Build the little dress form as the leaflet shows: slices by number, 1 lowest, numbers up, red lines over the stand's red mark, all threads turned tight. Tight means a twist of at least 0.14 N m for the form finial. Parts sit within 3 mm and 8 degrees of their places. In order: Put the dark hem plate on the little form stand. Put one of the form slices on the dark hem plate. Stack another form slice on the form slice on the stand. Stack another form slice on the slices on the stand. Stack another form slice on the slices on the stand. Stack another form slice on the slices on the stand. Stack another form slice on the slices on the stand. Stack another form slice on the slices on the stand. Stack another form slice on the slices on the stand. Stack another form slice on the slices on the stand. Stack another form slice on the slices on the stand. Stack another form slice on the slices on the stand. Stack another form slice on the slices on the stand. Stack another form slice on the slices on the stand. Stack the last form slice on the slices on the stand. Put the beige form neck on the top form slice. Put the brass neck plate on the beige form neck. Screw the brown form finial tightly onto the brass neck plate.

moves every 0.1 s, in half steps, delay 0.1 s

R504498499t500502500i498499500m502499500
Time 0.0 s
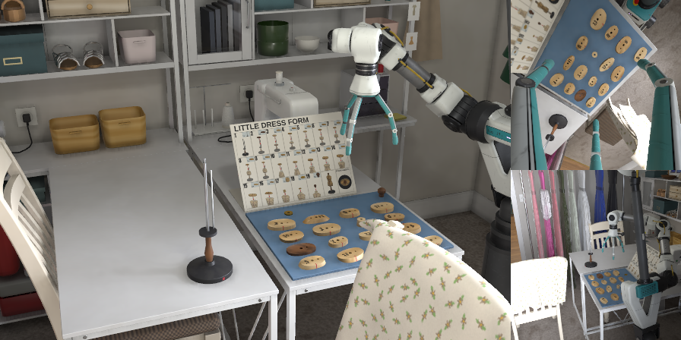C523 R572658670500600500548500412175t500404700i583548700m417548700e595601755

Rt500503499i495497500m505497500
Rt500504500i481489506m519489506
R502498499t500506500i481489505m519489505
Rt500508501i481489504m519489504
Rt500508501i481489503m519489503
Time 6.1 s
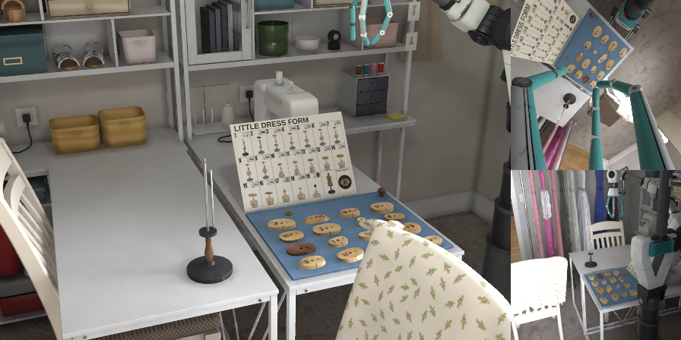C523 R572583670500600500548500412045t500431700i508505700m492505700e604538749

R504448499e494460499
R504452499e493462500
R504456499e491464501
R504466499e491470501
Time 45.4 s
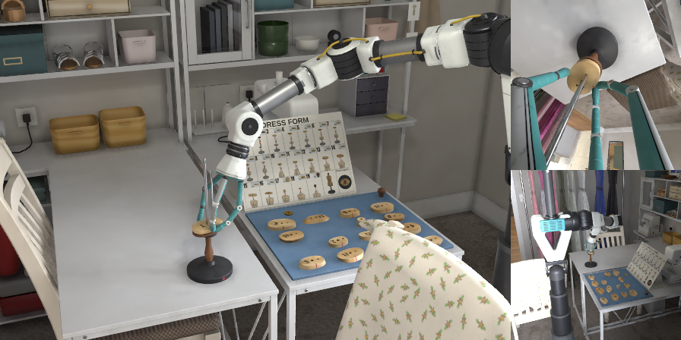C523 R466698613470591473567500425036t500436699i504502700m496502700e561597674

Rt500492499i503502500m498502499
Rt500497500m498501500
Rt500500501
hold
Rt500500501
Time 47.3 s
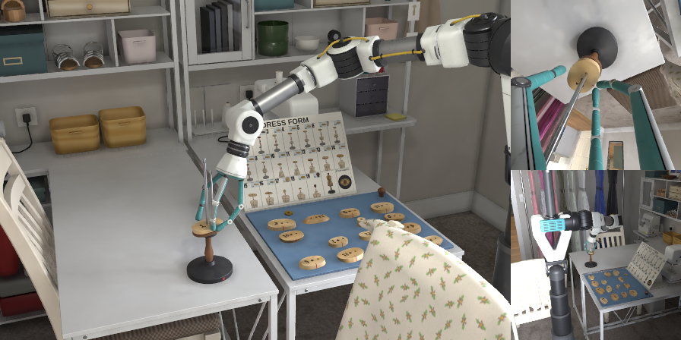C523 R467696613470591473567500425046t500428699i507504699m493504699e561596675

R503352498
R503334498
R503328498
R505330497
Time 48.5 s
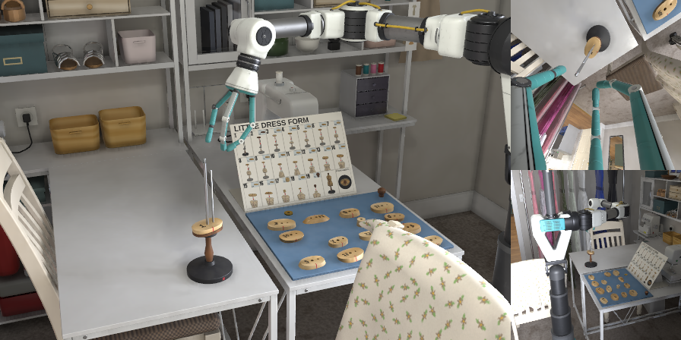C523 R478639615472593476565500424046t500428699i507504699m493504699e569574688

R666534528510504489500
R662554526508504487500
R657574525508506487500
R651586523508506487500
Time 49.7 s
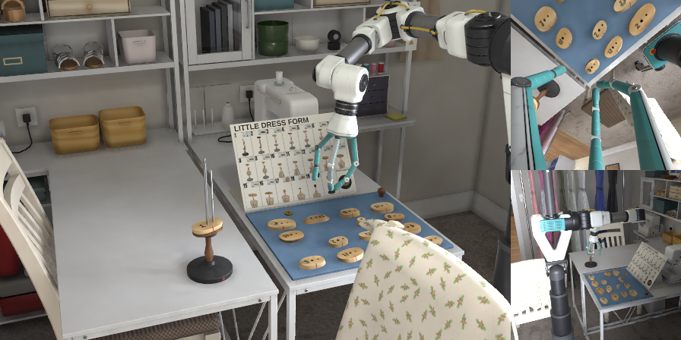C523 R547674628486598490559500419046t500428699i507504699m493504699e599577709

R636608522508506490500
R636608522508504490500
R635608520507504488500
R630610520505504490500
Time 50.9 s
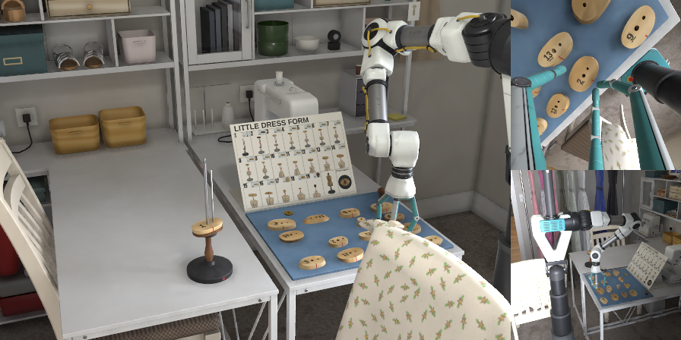C523 R595722637499600500553500415046t500428699i507504699m493504699e589589703

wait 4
R502500499
hold
hold
hold
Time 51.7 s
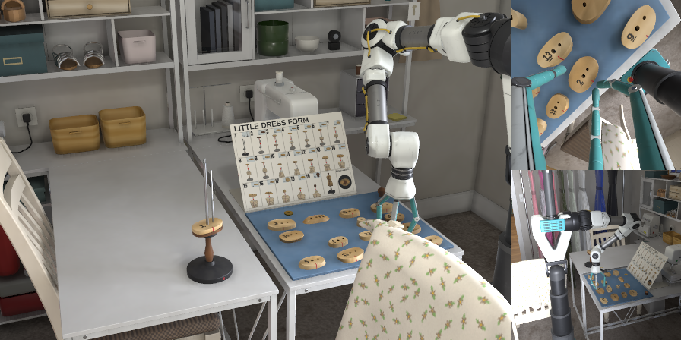C523 R595722637500600500553500415046t500428699i507504699m493504699e589589702

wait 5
R501510497502502499500
R501522497
R499534496
R501538497
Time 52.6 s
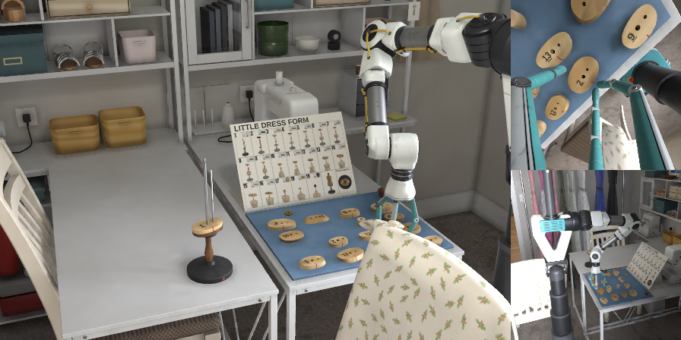C523 R595723637500600500553500415046t500428699i507504699m493504699e588590702

R501534497
R502526499
hold
hold
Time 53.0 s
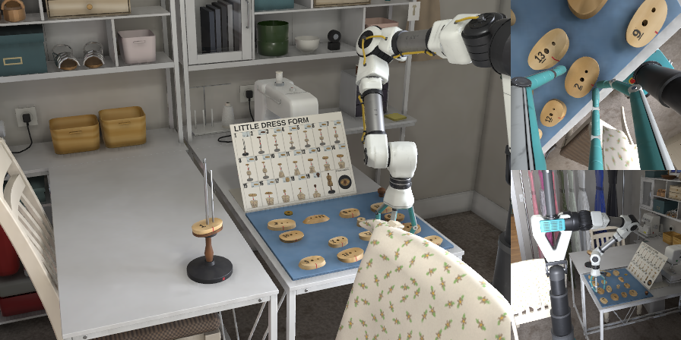C523 R595729637500600500552500415046t500428699i507504699m493504699e585594699

hold
hold
Rt500503500i498499500m502499500
Rt500506500i496498500m504498500
Ri496498500
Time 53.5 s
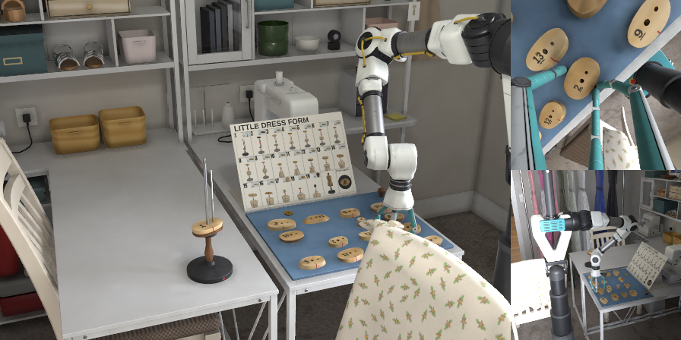C523 R595730637500600500552500415043t500430699i506503699m494503699e585594698

Rt500506500i496498500m504498500
Rt500506500
Rt500503500i495498498m504498498
Rt500507500i490495495m509495495
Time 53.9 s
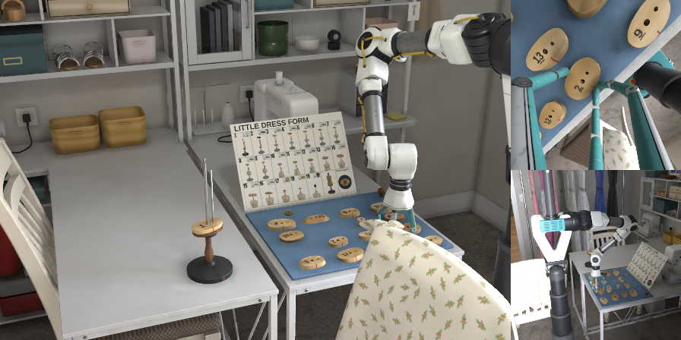C523 R595730637500600500552500415038t500435699i505502700m495503700e585594698

Rm510495495
Rt500509501i490494496m511495496
hold
R503488498
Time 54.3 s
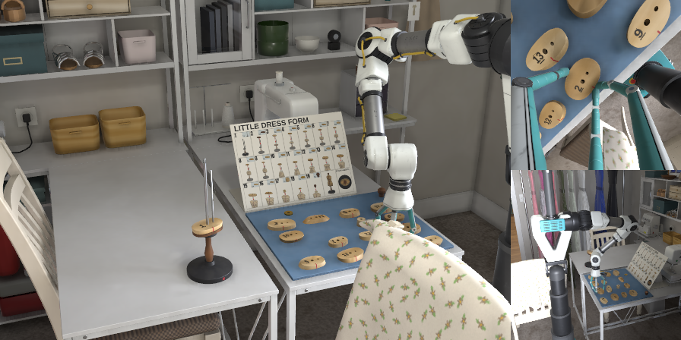C523 R595730637500600500552500415037t500436699i504502700m495502699e585594698

R503472498
R492448498498498501500
R476426499
R442418499500496500500
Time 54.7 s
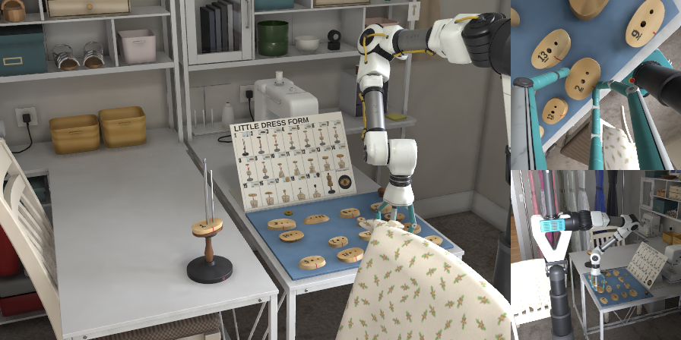C523 R594726637500600500553500415037t500436700i504502700m496503700e586592700

R403424501500496500500
R370430498500494500500
R351430494
R351422487500494500500
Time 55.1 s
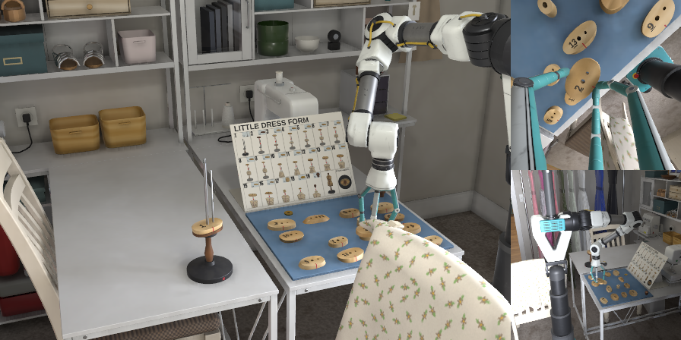C523 R578714637500600500555500416037t500436700i504502700m496503700e592586704

R354408478e480480491
R365396468500494500500e471480485
R374384460500494500500e466480481
R382378455500494500500e461480477
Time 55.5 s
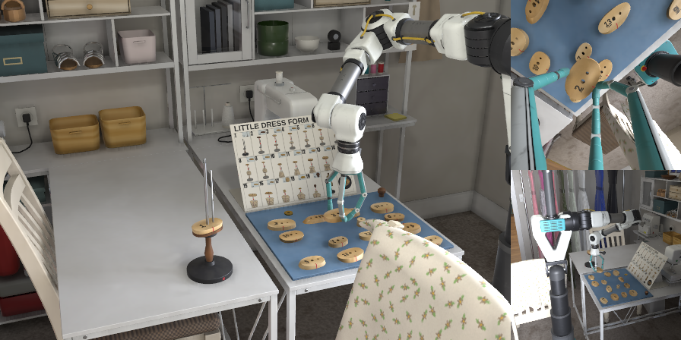C523 R557702634500600500557500418037t500436700i504502700m496503700e589583703

R390372452501494502500
R392370448
R392368448501494502500
R394368447
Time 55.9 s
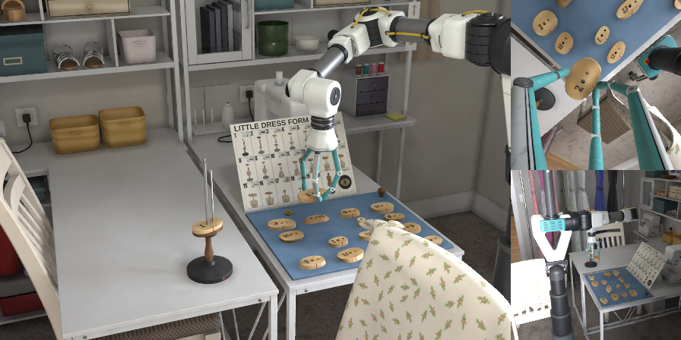C523 R536680626500600500560500420037t500436700i504502700m496503700e582579699

R394368447500494500500
R391372447500494500500
R386378445500494500500
R376390445500494500500e430462422
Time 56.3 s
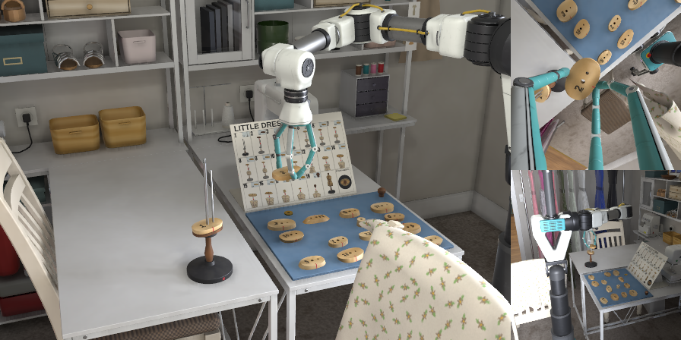C523 R518659618501600500562500422037t500436700i504502700m496503700e572576690

R366406444501494502500
R355424446501494502500
R348444446
R347462449499496503500
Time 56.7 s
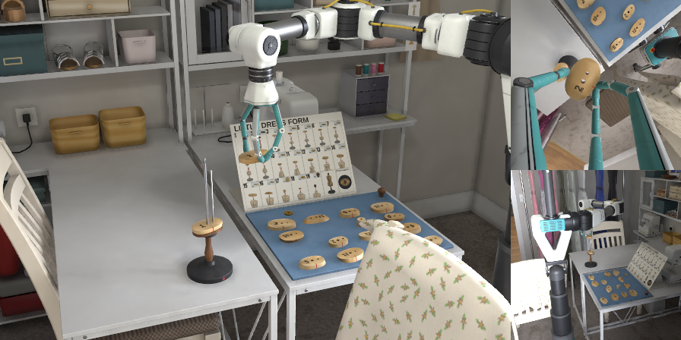C523 R496645610501600500565499424037t500436700i504502700m496503700e559570676

R354480452499496503500
R377492461501496504500
R406498473501496504500
R441500483
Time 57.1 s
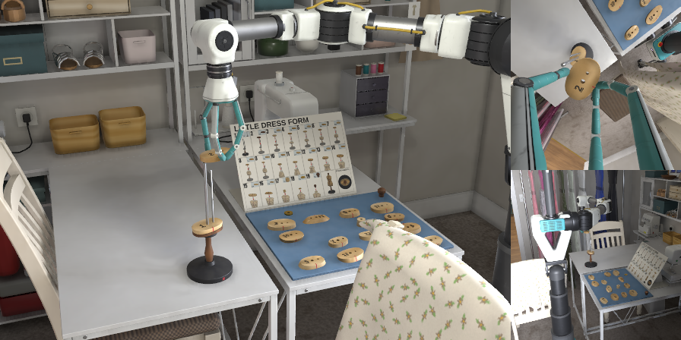C523 R473642602502600499566499425037t500436700i504502700m496503700e548569654

R471498492
R491498497
R499498498501500502500
R502498499
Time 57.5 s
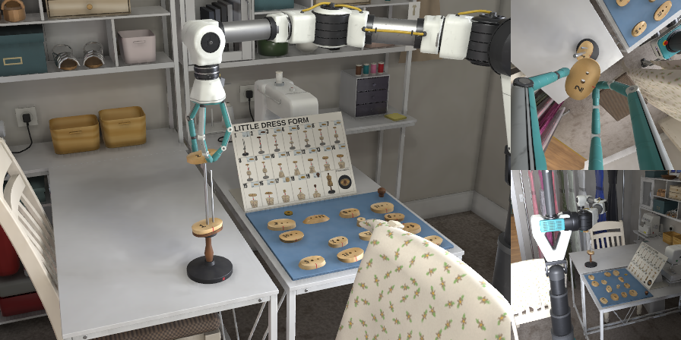C523 R467642601500600500567499426037t500436700i504502700m496503700e545569646

hold
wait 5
R506496498
hold
hold
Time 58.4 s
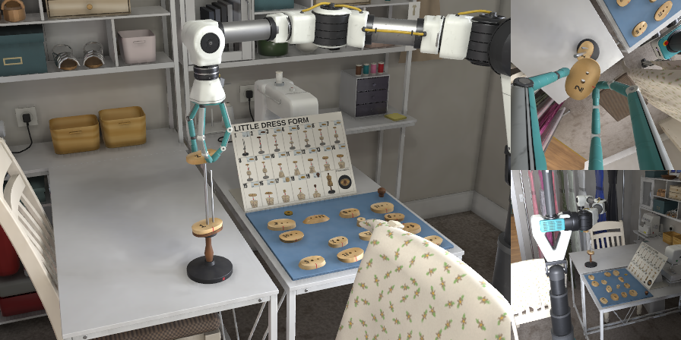C523 R467642601500600500567500426037t500436700i504502700m496503700e545569646

hold
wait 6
R501498516t500509500i488493495m511493495
R500500536t500510500i487493494m512493495
R498504559501502502500
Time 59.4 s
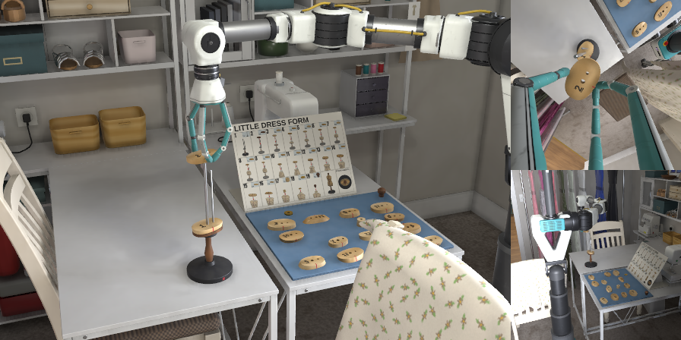C523 R467642602500600500567500426036t500436699i504502700m495502700e545569646

R499506568
R500514555
R501518535
R503522515
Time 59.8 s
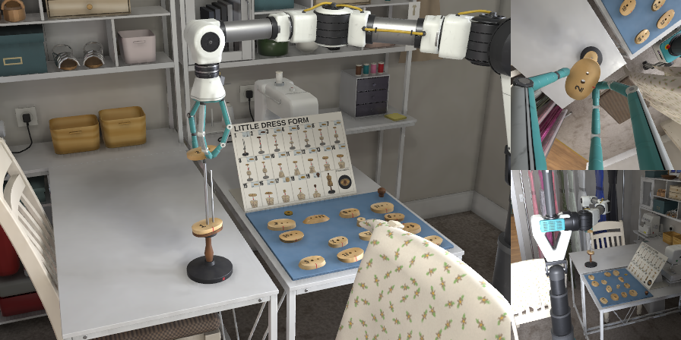C523 R466643611500600500567500425036t500436699i504502700m495503700e547570652

R502518503
R504516499
R504516499
R504516499
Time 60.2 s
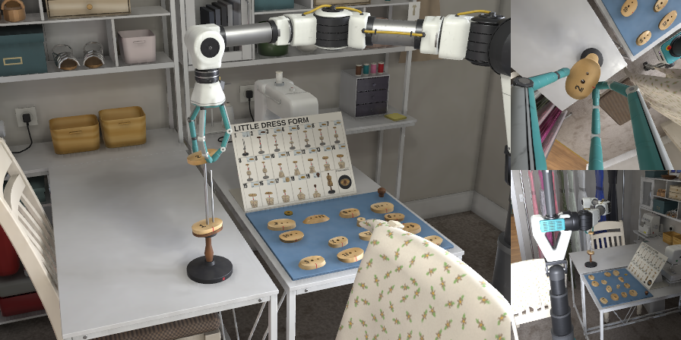C523 R466647613500600500567500425036t500436699i504502700m495503700e547572652

R503516498
R503510498
hold
hold
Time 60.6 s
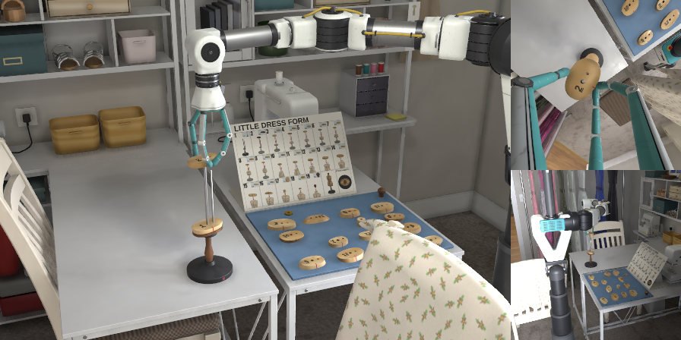C523 R466650613500600500566500425036t500436699i504502700m495503700e547573652

hold
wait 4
R504496499499500498500
R506494498
hold
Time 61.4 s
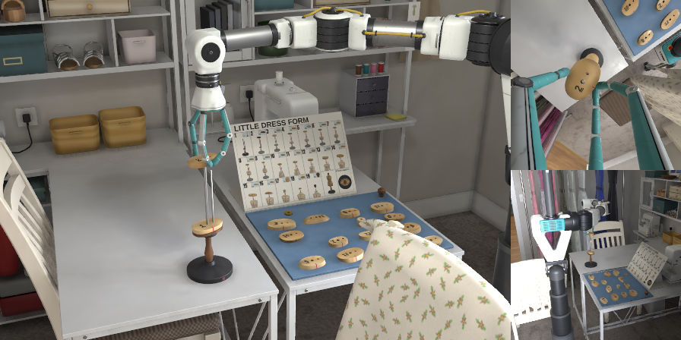C523 R466650613500600500566500425036t500436699i504502700m495503700e547573652

R506494498
hold
hold
hold
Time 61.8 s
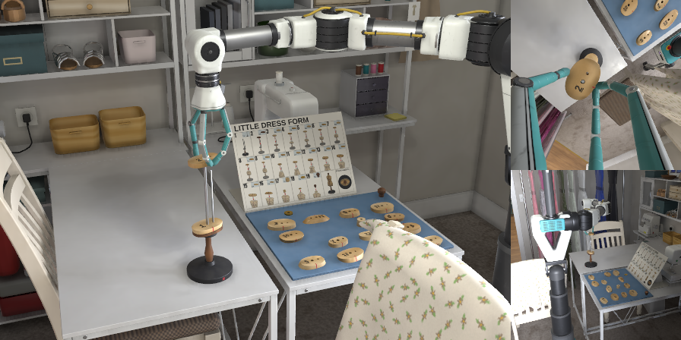C523 R466649613500600500566500425036t500436699i504502700m495503700e547573653

R503496498
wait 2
R503498498
R503500498
R503502498
R503504498
hold
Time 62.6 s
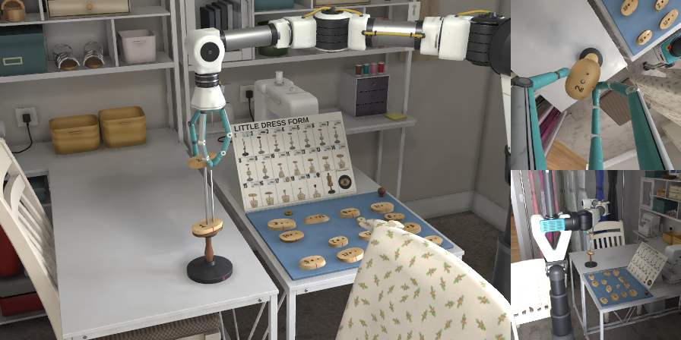C523 R466650613500600500566500425036t500436699i504502700m495503700e547573652

hold
hold
hold
R503514498
R503532498
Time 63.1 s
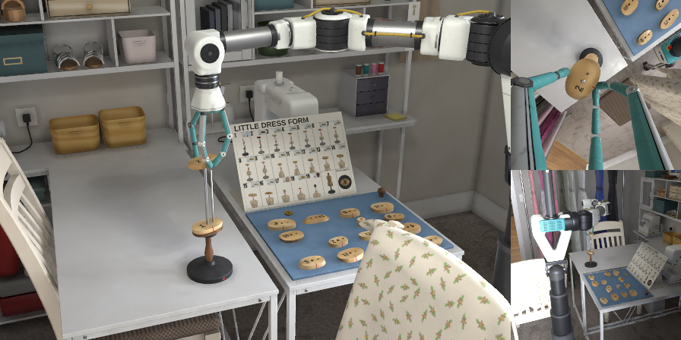C523 R466650613500600500566500425036t500436699i504502700m495503700e547573652

R504544499
R503544498
R506546498499500503500
R506548498496500505500
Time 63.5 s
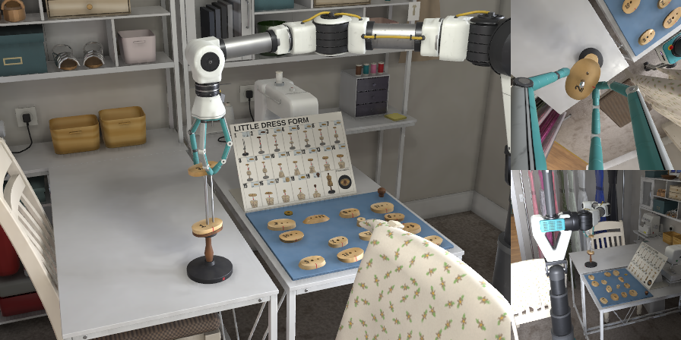C523 R466656613500600500566500425036t500436699i504502700m495503700e547576652

R508556502488500515500
R509562506479500523500e538532580
R513566508471500533500
R514568507466500536500
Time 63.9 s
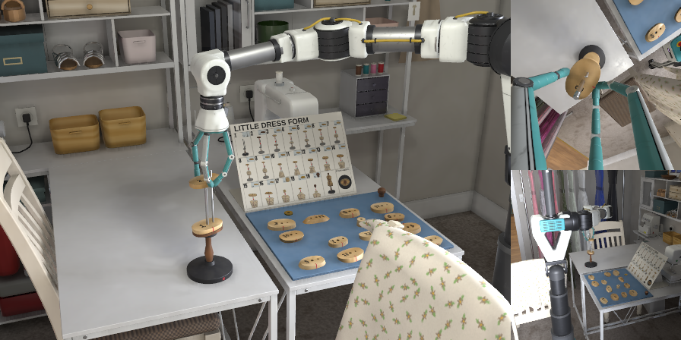C523 R466666613494600495566500425036t500436699i504502700m496502700e549581658

R514568507465500537500
R513564506468500535500m513493494
R509562503478500524500
R507564500
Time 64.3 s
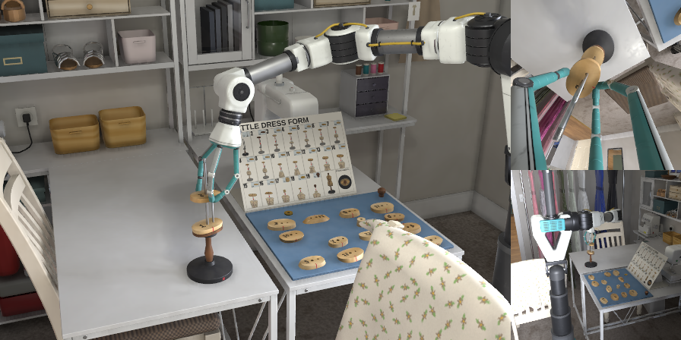C523 R466675613477595480566500425036t500436699i504502700m496503700e559587675

R505574497494500506500
R503582498
R503572498
R504552499
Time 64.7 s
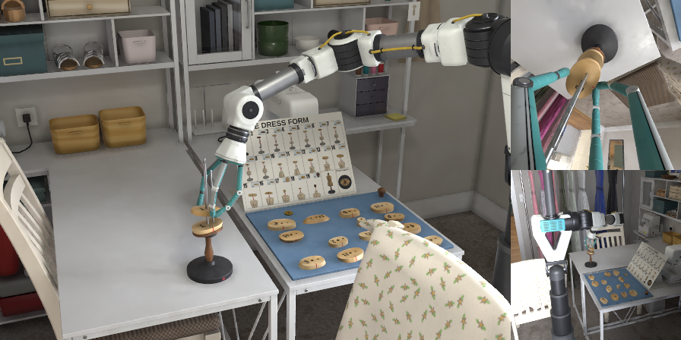C523 R467688613470591473566500425036t500436699i504502700m496503700e562593676

R503528498
hold
hold
hold
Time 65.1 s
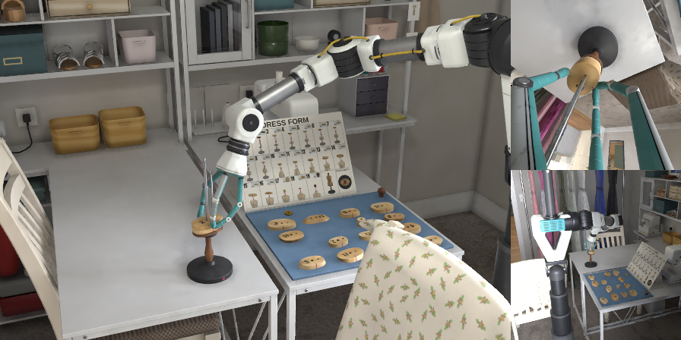C523 R467695613469591473566500425036t500436699i504502700m496503700e561596675

Rt500493500i503502500m497502500
Rt500492499
Rt500492499i503502500
Rt500496500
